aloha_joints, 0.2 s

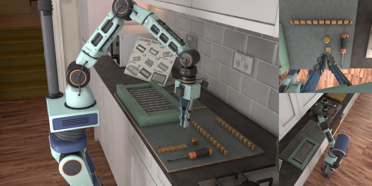R joints 10 32 -35 99 21 55 -68, 430 -297 124, -1 0 -100, 25 -97 0, 8. Torso joints 423. Base. Camera -135 -1335 712, 30 88 -36, 95 -32 1
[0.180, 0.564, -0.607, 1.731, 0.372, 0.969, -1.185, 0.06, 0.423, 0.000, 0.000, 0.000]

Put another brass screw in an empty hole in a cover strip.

[0.157, 0.519, -0.544, 1.754, 0.313, 0.958, -1.340, 0.00, 0.423, 0.000, 0.000, 0.000]
